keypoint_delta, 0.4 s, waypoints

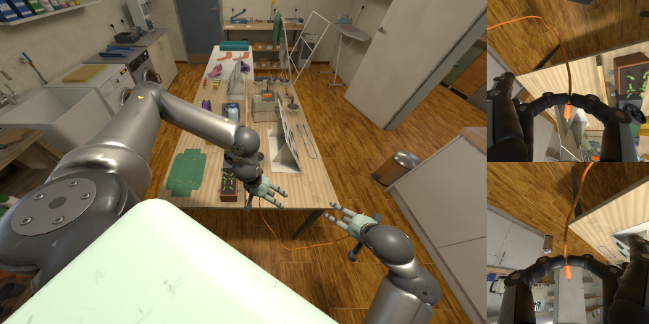R 396 576 190, 35 82 45, -82 3 58, 1, tips 0 -13 129, 23 93 136, 0 6 131, -23 93 136. L 73 574 308, 28 94 17, -88 18 44, 0, tips 0 12 129, 23 -86 141, 0 -6 131, -23 -86 141. Base. Camera 837, 0 77 63, 100 0 0

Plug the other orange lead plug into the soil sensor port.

R502501502497501502504501496t500504498i500500500m500494497r500500500 L502501502504499497497500501t500496498i500500500m500507496r500500500 B482505498
